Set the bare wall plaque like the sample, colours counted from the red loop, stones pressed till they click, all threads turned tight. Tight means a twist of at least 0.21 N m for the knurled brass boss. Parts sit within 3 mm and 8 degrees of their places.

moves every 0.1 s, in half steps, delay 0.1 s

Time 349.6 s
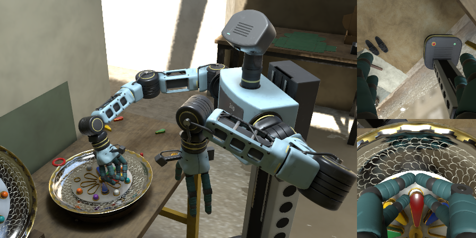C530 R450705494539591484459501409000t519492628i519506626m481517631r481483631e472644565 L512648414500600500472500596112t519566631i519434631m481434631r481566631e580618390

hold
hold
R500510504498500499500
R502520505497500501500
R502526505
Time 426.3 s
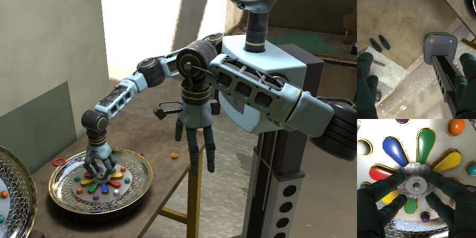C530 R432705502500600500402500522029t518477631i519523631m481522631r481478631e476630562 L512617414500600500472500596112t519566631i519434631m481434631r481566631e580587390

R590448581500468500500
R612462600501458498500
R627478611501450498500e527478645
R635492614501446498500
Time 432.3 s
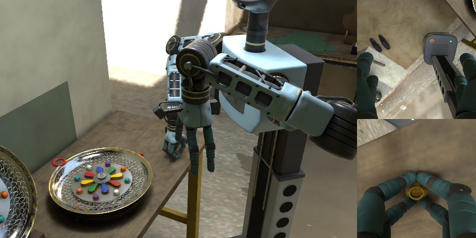C530 R498726561500600500430500429000t519493629i519508629m481508630r481492629e502626622 L512617414500600500472500596112t519566631i519434631m481434631r481566631e580587390

R470406473500458500500
R445392449500434500500
R423390429500414500500
R402402412500398500500e426476443
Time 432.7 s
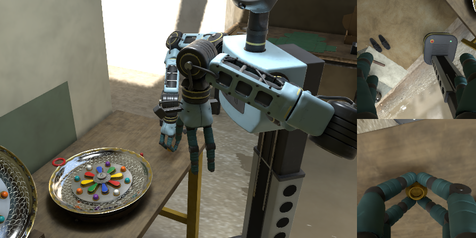C530 R493713556500600500448500415000t519493629i519507629m481508630r481492629e502622623 L512617414500600500472500596112t519566631i519434631m481434631r481566631e580587390

R390418400500388500500e413480423
R379436394500382500500
R377450389500378500500
R374462385499376502500
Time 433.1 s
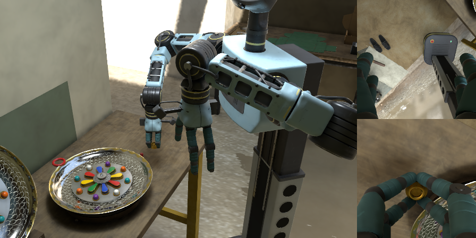C530 R475701541500600500505500400000t519493629i519507629m481508630r481492629e490619613 L511617414500600500472500596112t519566631i519434631m481434631r481566631e580587390

R372472385497376501500
R371482384497378501500
R371492384497384501500e450502360
R372502385499390502500e462508350
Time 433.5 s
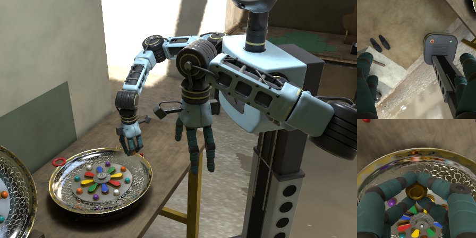C530 R455697523501600500566499425000t519493629i519507629m481508630r481492629e478618595 L512617414500600500472500596112t519566631i519434631m481434631r481566631e580587390

R377510389498402504500e475514345
R397518408498424504500
R421522429498446504500
R452520459
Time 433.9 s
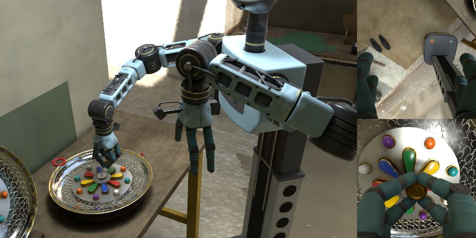C530 R436699506502600500594499466000t519493629i519507629m481508630r481492629e473620571 L511617414500600500472500596112t519566631i519434631m481434631r481566631e580587390

R475516481
hold
R497506503499498502500
hold
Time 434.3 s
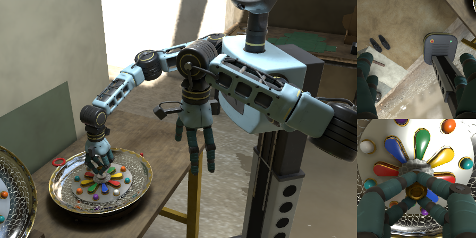C530 R431701502501600500597499475000t519493629i519507629m481508630r481492629e474623562 L512617414500600500472500596112t519566631i519434631m481434631r481566631e580587390

hold
hold
hold
R503498503
hold
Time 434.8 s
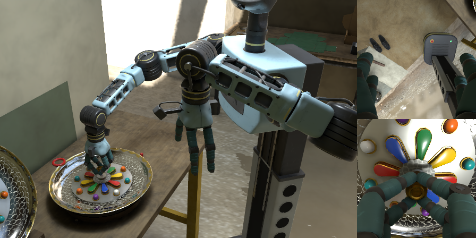C530 R431701502500600500597500476000t519493629i519507629m481508630r481492629e474623561 L512617414500600500472500596112t519566631i519434631m481434631r481566631e580587390

R503500503
R502504505499500502500
R502506505
R503506503
R503506503
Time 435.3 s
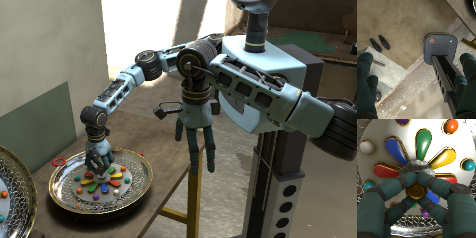C530 R431702502500600500597500476000t519493629i519507629m481508630r481492629e474623562 L512617414500600500472500596112t519566631i519434631m481434631r481566631e580587390

R503508503
R503510503
R503510503
hold
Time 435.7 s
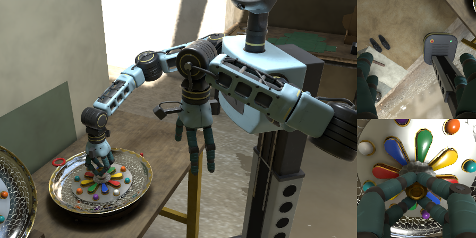C530 R431703502500600500597500476000t519493629i519507629m481508630r481492629e474624562 L512617414500600500472500596112t519566631i519434631m481434631r481566631e580587390

hold
hold
R501500503
hold
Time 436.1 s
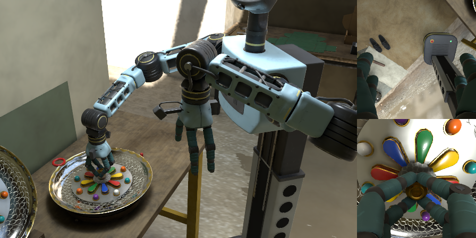C530 R431704502500600500597500476000t519493629i519507629m481508630r481492629e474624562 L512617414500600500472500596112t519566631i519434631m481434631r481566631e580587390

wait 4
R503498503
hold
hold
R502498505
hold
hold
R502498505500536500500
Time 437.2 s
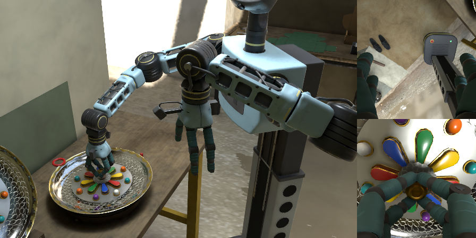C530 R431704502500600500597500476000t519493629i519507629m481508630r481492629e474624562 L512617414500600500472500596112t519566631i519434631m481434631r481566631e580587390

R503498503500572500500
R503498503500610500500e500498494
R503498503500632500500
R502498505500646500500
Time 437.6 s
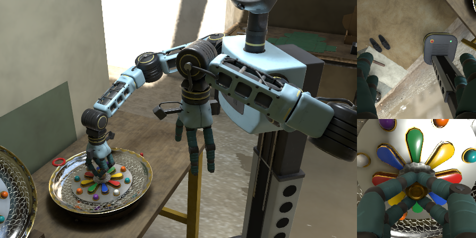C530 R431704502500600500586500449000t519493629i519507629m481508630r481492629e474625562 L512617414500600500472500596112t519566631i519434631m481434631r481566631e580587390

R502498505500652500500
R502498505500654500500e502502496
R502498505500648500500
R502498505500608500500
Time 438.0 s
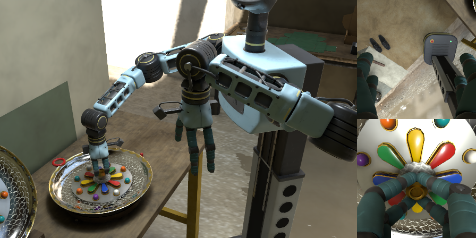C530 R431704502500600500523500403000t519494629i519508629m481508630r481492629e474625562 L512617414500600500472500596112t519566631i519434631m481434631r481566631e580587390

R503498503500564500500
hold
hold
R502498505
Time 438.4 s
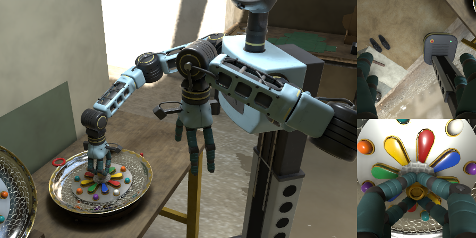C530 R431704502500600500477500403000t519494629i519508629m481508630r481492629e475625561 L512617414500600500472500596112t519566631i519434631m481434631r481566631e580587390

hold
Rt500505498i500492496m500491496r500508496
Rt500502499i500497499m500497499r500503499
Rt500499500i500501500m500501500r500499500
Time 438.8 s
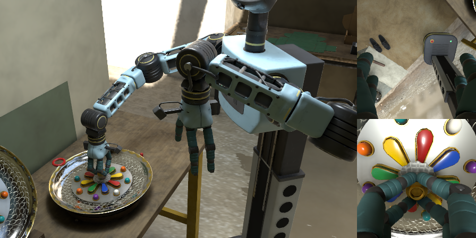C530 R431704502500600500475500403000t519494629i519508629m481508630r481492629e475625561 L512617414500600500472500596112t519566631i519434631m481434631r481566631e580587390

Rt500496500i500503500m500503500r500497500
Rt500494500i500505500m500504500r500495500
Rt499484501i500513500m500513500r500485501
Rt499484501i500515500m500515500r500483501
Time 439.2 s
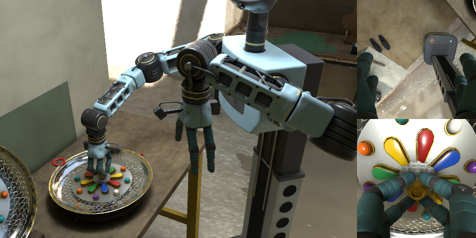C530 R431704503500600500475500403005t519490629i519512630m481511630r481490629e475625562 L512617414500600500472500596112t519566631i519434631m481434631r481566631e580587390

Rt499490501i500515500m500515500r500489501
Ri500505501m500505501r500496501
Ri500500501m500500501
Ri500497501m500497501
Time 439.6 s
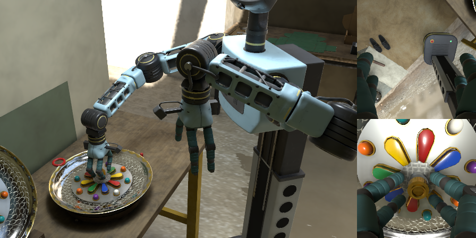C530 R432704503500600500475500403034t518476631i519526630m481526631r481476631e475625562 L512617414500600500472500596112t519566631i519434631m481434631r481566631e580587390

Rr500501500
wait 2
R501496503
hold
R501494503
hold
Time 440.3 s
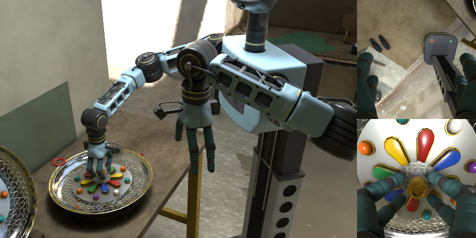C530 R431704503500600500476500403031t518477631i519523631m481523631r481477631e474625561 L512617414500600500472500596112t519566631i519434631m481434631r481566631e580587390

hold
R504498502
hold
hold
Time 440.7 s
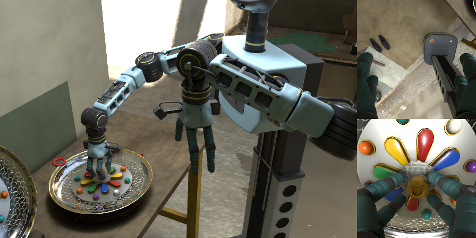C530 R431704503500600500476500403031t518477631i519523631m481523631r481477631e474625562 L512617414500600500472500596112t519566631i519434631m481434631r481566631e580587390

hold
R522506489
R543510481
R554510494
R552506521
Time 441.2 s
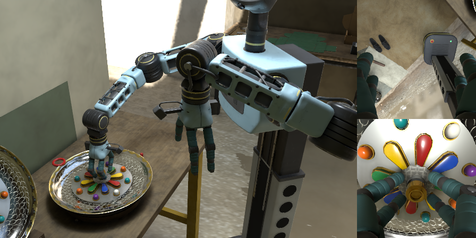C530 R434704501500600500476500403031t518477631i519523631m481523631r481477631e475625562 L512617414500600500472500596112t519566631i519434631m481434631r481566631e580587390

R523502540
R487500547
R454500544m500496499e498496504
R427502539m500490498
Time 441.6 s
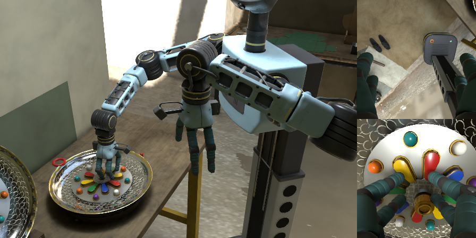C530 R439705504500600500476500403031t518477631i519523631m481531633r481477631e474625568 L512617414500600500472500596112t519566631i519434631m481434631r481566631e580587390

R419502527m500483497
R424500510m500481497
R432498487
R455502462i500486498m500499500
